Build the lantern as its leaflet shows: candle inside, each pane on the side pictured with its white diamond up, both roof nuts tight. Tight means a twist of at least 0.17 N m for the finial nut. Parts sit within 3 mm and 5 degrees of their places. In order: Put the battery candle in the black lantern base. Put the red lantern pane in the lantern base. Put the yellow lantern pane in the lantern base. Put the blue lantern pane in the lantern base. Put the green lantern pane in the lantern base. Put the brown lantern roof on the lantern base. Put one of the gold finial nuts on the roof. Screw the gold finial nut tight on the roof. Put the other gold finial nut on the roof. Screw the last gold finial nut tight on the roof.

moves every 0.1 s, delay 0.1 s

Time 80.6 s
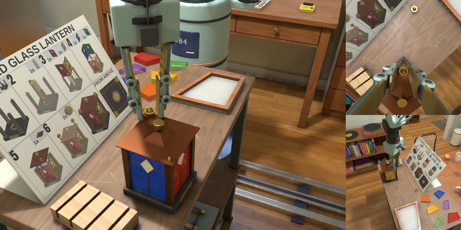C537 R488609404500600500596500528033e505454498

R500500500500459500500
R500499500500458500500
R500500500500458500500
R500500501500459500500
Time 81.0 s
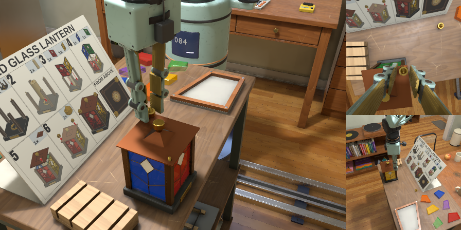C537 R488609404500600500568500573033e505454498

R500500500500459500500
R500501500500459500500
R500500500500459500500
R500500500500459500500
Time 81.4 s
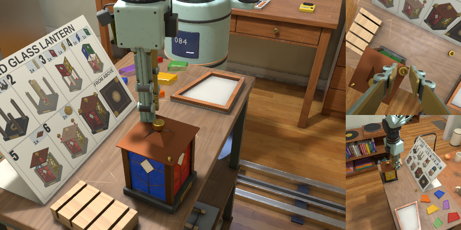C537 R488609404500600500506500600033e505454498

R500500500500458500500
R500500500500458500500
R500500500500459500500
R500500500500459500500
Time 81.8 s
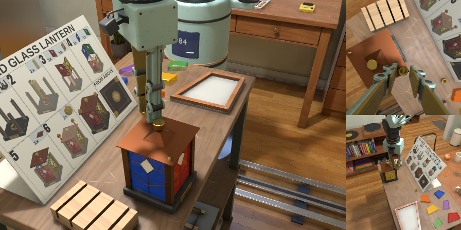C537 R488609404500600500447500585033e505454498

R500500500501459500500
R500500500501459500500
R500500500500458500500
R500500500500463500485
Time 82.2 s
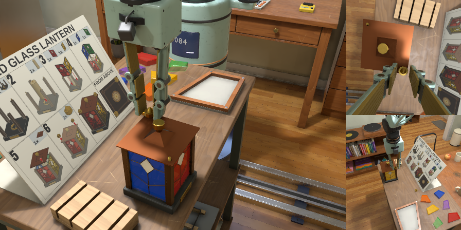C537 R488609405500600500412500547033e504454498

R500499500500479500500
hold
hold
hold
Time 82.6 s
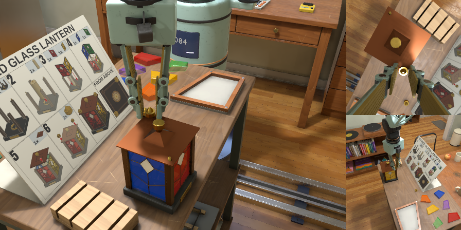C537 R488609404500600500400500506024e504454498

hold
R500500500500500500492
hold
hold
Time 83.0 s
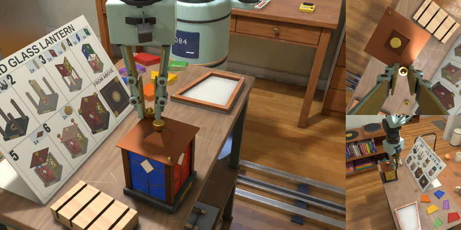C537 R488609404500600500400500506023e504454497

R500500500500517500500
R500500500500534500500
R500500500500541500500
R500500500500541500500
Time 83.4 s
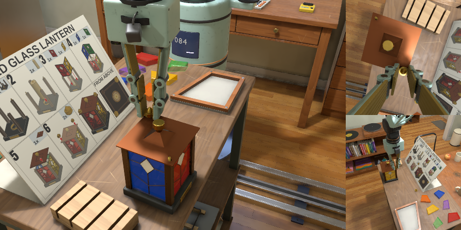C537 R488609404500600500405500530023e504454498

R500500500500542500500
R500500500500542500500
R500500500500541500500
R500500500500541500500
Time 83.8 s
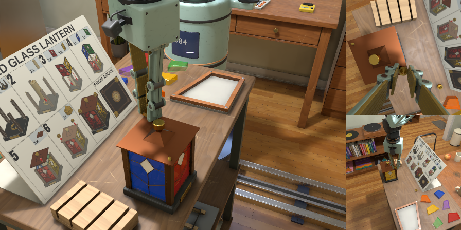C537 R488609404500600500446500584023e504454498

R500500500500541500500
R500500500500541500500
R500500500500542500500
R500500500500542500500
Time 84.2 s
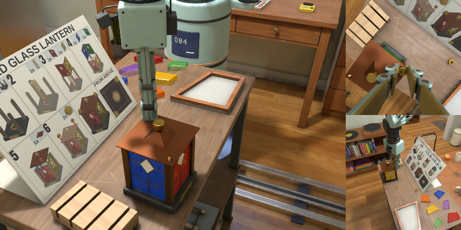C537 R488609404500600500495500600023e504454498

R500500500500542500500
R500500500500542500500
R500500500500542500500
R500500499500542500500
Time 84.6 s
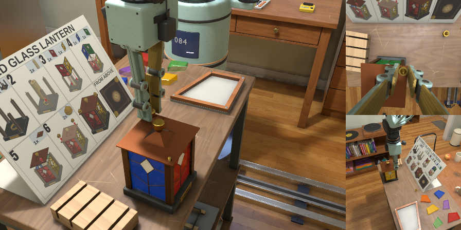C537 R488609405500600500560500580024e504454498

R500500499500542500500
R500500500500542500500
R500500500500529500500
R500500500500512500500
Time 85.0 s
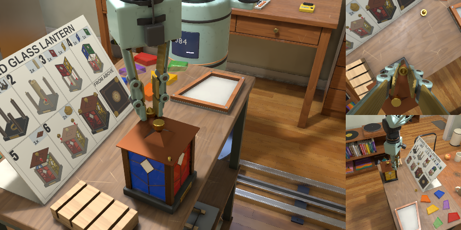C537 R488609405500600500594500534024e504454498

R500500500500502500500
hold
R500500500500500500520
hold
hold
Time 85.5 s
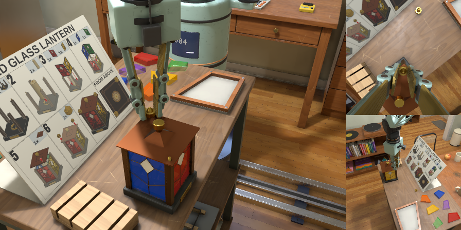C537 R488609404500600500596500529023e504454498

hold
hold
hold
R500488500500490500500
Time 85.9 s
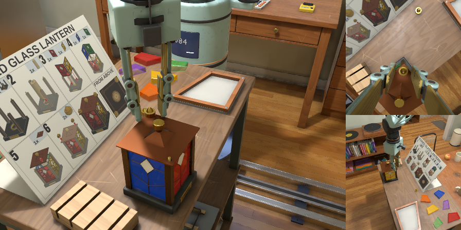C537 R488609404500600500596500529043e504454498

R499477501500479500500
R499471507500470500500
R498475513500465500500
R497484525500462500500
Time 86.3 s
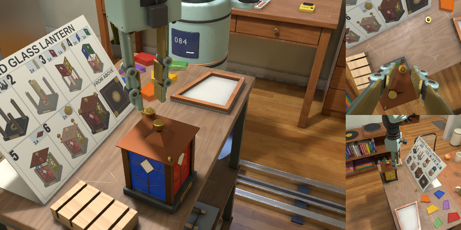C537 R488600406500600500581500559043e505450502

R495492535501462500500
R494499540501462500500
R494500541501462500500
R494499542501462500500
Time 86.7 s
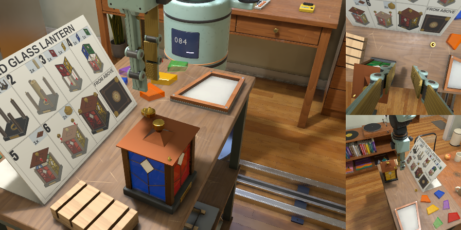C537 R486598421500600499537501593043e505442512

R494499541502463500500
R494500541502463500500
R494500541502462500500
R494500541502462500500
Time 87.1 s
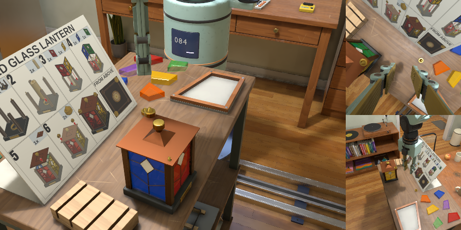C537 R483597438500600498482502598043e504434523

R495501539502462500500
R495507534502462500500
R496514527502462501500
R498526516502463501500
